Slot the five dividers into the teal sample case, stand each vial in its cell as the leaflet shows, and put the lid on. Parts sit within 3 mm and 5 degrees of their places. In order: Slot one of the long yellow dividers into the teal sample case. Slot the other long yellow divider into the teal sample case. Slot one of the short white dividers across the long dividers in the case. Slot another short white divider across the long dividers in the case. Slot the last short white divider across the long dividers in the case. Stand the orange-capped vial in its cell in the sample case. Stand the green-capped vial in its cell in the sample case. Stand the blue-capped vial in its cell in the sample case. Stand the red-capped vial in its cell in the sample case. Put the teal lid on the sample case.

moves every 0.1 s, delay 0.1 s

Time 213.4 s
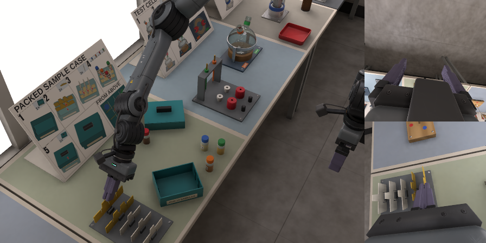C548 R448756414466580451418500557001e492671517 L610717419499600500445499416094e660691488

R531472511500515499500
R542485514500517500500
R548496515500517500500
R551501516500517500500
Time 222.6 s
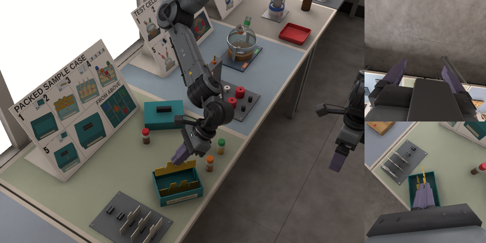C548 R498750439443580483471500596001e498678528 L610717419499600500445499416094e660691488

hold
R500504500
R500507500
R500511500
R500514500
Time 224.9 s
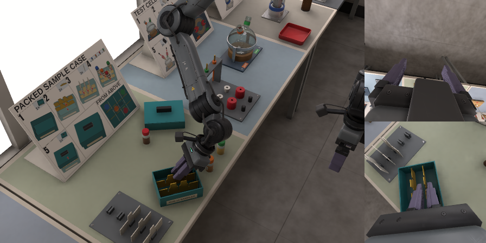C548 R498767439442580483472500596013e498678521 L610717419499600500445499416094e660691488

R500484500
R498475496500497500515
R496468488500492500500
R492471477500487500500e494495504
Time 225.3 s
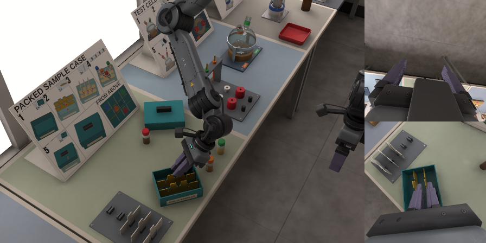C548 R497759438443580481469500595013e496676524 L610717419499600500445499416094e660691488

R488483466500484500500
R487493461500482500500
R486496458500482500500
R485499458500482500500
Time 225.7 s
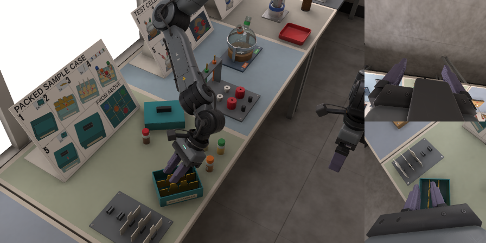C548 R492752423449580468446500584028e494673518 L610717419499600500445499416094e660692488

R487500459500482500500
R487502460500482500500
R487505461500482499500
R489508466500484499500
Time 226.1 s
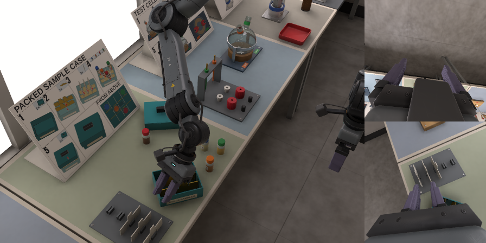C548 R486753405460580456426500567028e493670507 L610717419499600500445499416094e660692488

R492511474500488500500
R496511483500492500500
R498507491
R498503496499499500500
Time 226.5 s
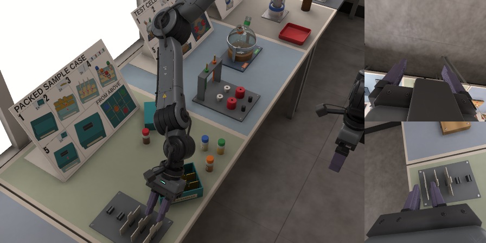C548 R483757394468581450416500554028e496670501 L610717419499600500445499416094e660692488

hold
hold
hold
hold
R499505497
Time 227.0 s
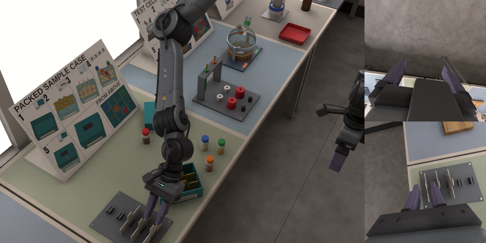C548 R482757394468580450416500554028e496670501 L610717419499600500445499416094e660691488

R498511495
R497514494
R496515495500500500472
R497513496
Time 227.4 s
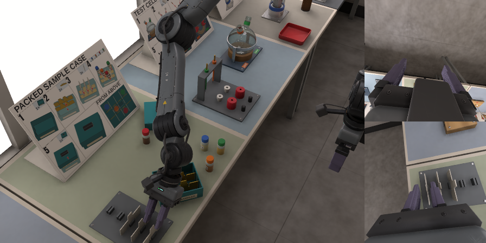C548 R481762392468580450416500554028e500672496 L610717419499600500445499416094e660692488

R499509497
R499504499
hold
hold
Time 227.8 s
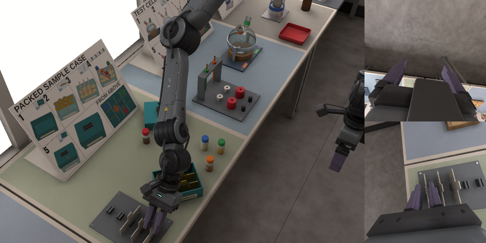C548 R481765391468580450416500554006e502673495 L610717419499600500445499416094e660691488

hold
hold
hold
R500491500
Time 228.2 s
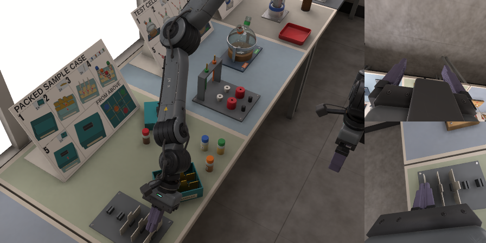C548 R481765391468580450416500554001e502673495 L610717419499600500445499416094e660692488

R500481500500499500500
R500470499500495500500e484490512
R502464500500489500500e479486516
R503465509500485500500
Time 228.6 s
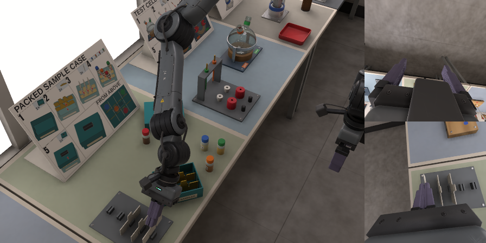C548 R481753391472580447411500546001e495669500 L610717419499600500445499416094e660691488

R505472519500482500500
R507483529500481500500
R509493535500481500500
R510499539500480499500
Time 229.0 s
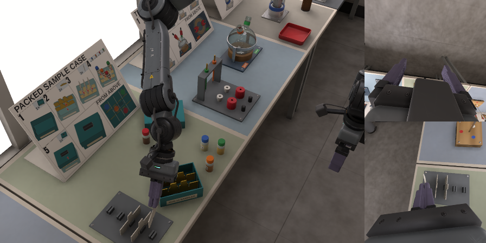C548 R484745402487580441402499521001e483658512 L610717419499600500445499416094e660692488

R510500539500480499500
R510500538500481500500
R510501537501481500500
R509503535501482499500
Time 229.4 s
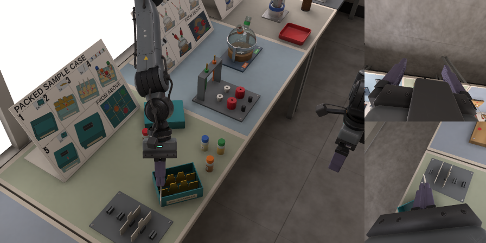C548 R489745419505580441400499491001e476646522 L610717419499600500445499416094e660692488

R507504531500485499500
R506507524500489500500
R504509517500492500500
R502506509
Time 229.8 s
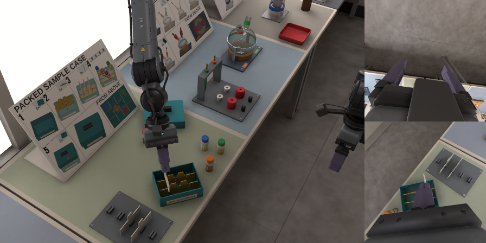C548 R491748430516580443404500473001e474640525 L610717419499600500445499416094e660692488

R500504505500499500500
hold
hold
hold
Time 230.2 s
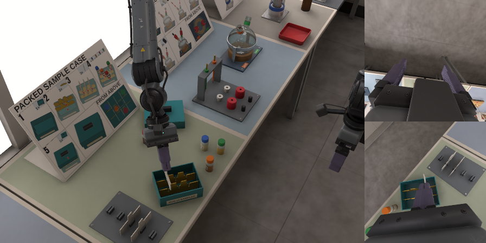C548 R492749431516580443404500472001e474640526 L610717419499600500445499416094e660692488

R500503499
R500507499
R501511500
R501514500
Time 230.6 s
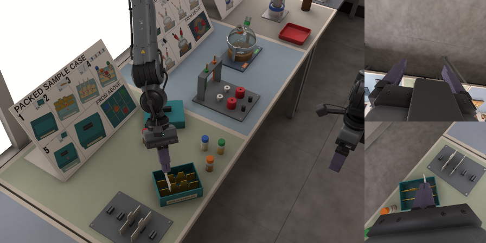C548 R492751431516580443404500472001e475643525 L610717419499600500445499416094e660692488

R500515500
R500515500
R499515500
R500516500
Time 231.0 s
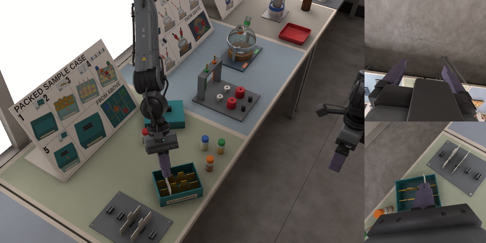C548 R491758431517580443404500472001e477649525 L610717419499600500445499416094e660692488

R500516500
R500515500
R500512500
R500508500
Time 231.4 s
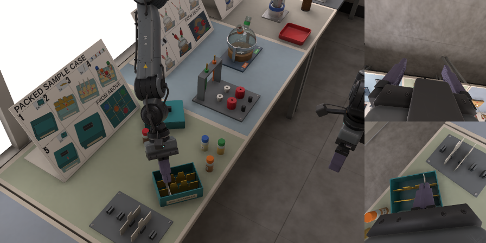C548 R491765431516580443404500472001e480654524 L610717419499600500445499416094e660692488

R500504500
hold
hold
R500500500
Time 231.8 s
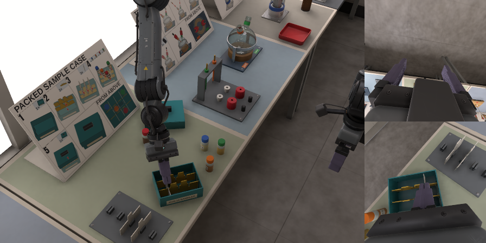C548 R492765431517580443404500472001e480655524 L610717419499600500445499416094e660692488

hold
hold
hold
R500500500500500500512
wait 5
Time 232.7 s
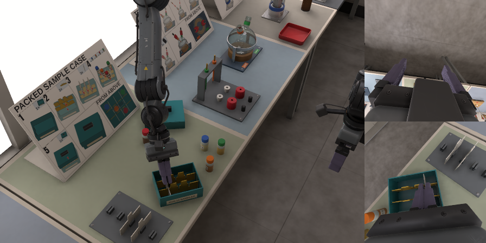C548 R492765431517580443404500472013e480655524 L610717419499600500445499416094e660692488

R500497500500500500515
R500488500
R498480498500502500500
R494475494500508500500
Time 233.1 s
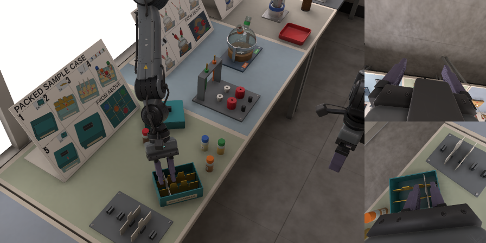C548 R492762431516580443404500473028e478651524 L610717419499600500445499416094e660692488

R490477490500514500500
R486484485500516500500
R482491481500517500500
R481496479500517500500
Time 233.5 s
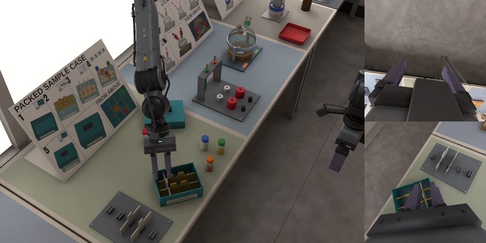C548 R486753426504580441400500493028e477648524 L610717419499600500445499416094e660692488

R481499480500517500500
R481500480500517500500
R481500480500517500500
R481501480500517500500
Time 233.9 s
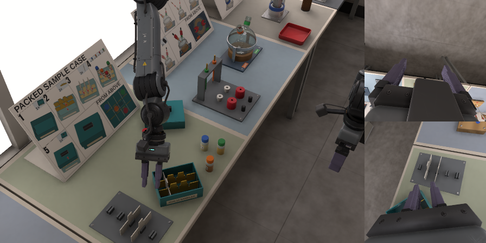C548 R478753417489580442402500519028e480655520 L610717419499600500445499416094e660692488

R481503481500517501500
R482505482500517501500
R484507484500516500500
R487507487500513500500
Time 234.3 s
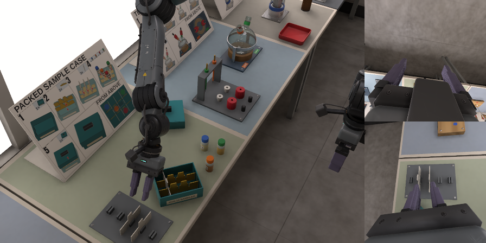C548 R470755409474580446410500544028e486663513 L610717419499600500445499416094e660692488

R490507490500509500500
R494505494
R497503497500501501500
hold
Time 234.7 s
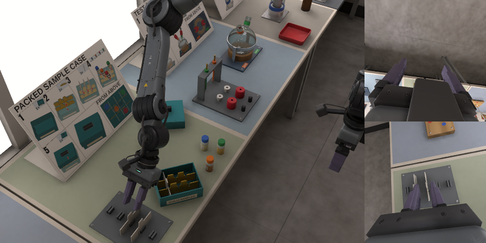C548 R466757405469580450415500553028e489666508 L610717419499600500445499416094e660692488

hold
hold
hold
R498505497
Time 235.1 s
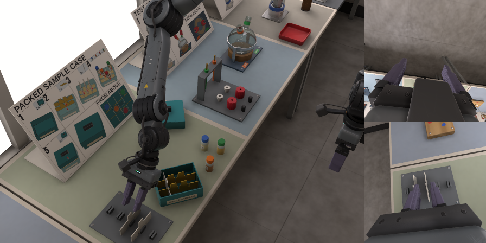C548 R466757405468580450415500553028e489666508 L610717419499600500445499416094e660692488

R497510495
R497514494
R496515494500500500472
R497513495
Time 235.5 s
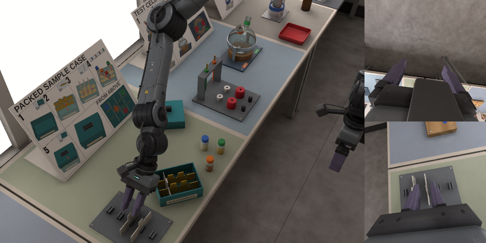C548 R464763402468580450415500553028e493669504 L610717419499600500445499416094e660692488

R498508497
R499504499
hold
hold
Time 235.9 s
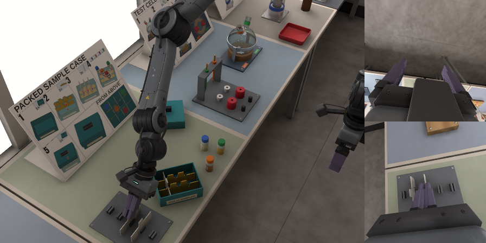C548 R464765401468580450415500553001e495670502 L610717419499600500445499416094e660692488

hold
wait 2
R500493500
R500484500
R500473499500497500500
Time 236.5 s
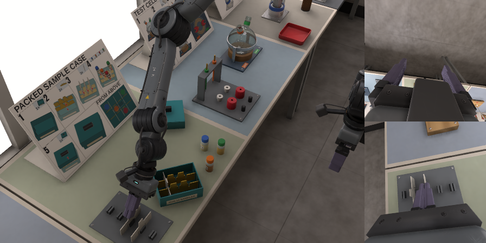C548 R464763402468580450415500553001e493668503 L610717419499600500445499416094e660692488

R502466500500493499500
R506466504500488499500
R511470509500485500500
R519480517500483500500
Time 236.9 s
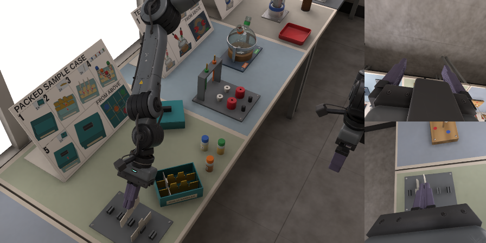C548 R466749403475580446409500542001e484659511 L610717419499600500445499416094e660692488

R526489522500483500500
R529497525500483500500
R529500526500483499500
R529500526500483499500
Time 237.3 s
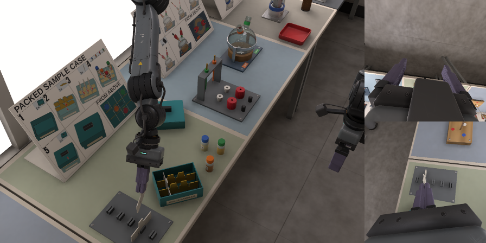C548 R477745412489580441401499517001e478649520 L610717419499600500445499416094e660692488

R529500526500483500500
R528500526500483500500
R528500525500484500500
R525502523500485500500
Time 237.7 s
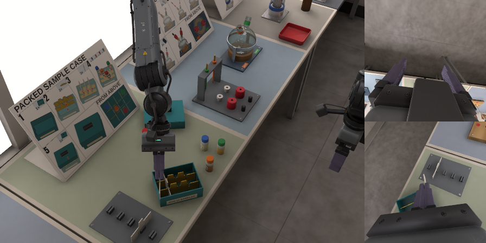C548 R489745424505580441400499492001e474641524 L610717419499600500445499416094e660692488

R523505521500486499500
R517507516500490499500
R512509512500494500500
R507507506500497500500
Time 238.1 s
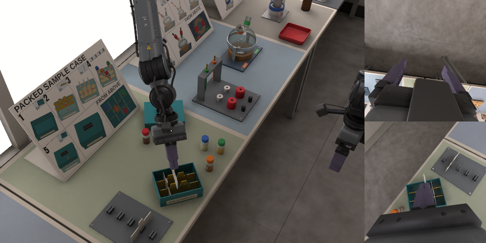C548 R498747432515580443403500474001e474639526 L610717419499600500445499416094e660692488

R504504503
R501501501500499500500
hold
hold
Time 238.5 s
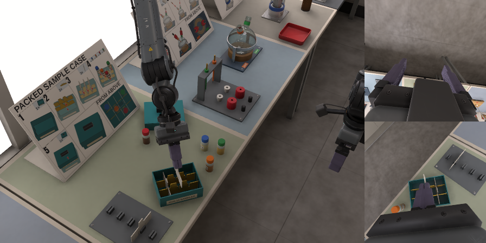C548 R500749434517580443404500472001e474640526 L610717419499600500445499416094e660692488

hold
R499503500
R499507500
R500511500
R501514499
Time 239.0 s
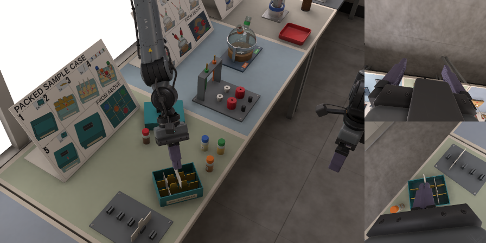C548 R500751434517580443404500472001e475642526 L610717419499600500445499416094e660692488

R500516500
R500516500500501500500
R500515500
R500515500
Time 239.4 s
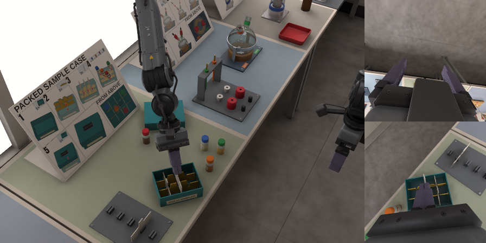C548 R500757433517580443404500472001e477649526 L610717419499600500445499416094e660692488

R500515500
R500515500
R500512500
R500508500
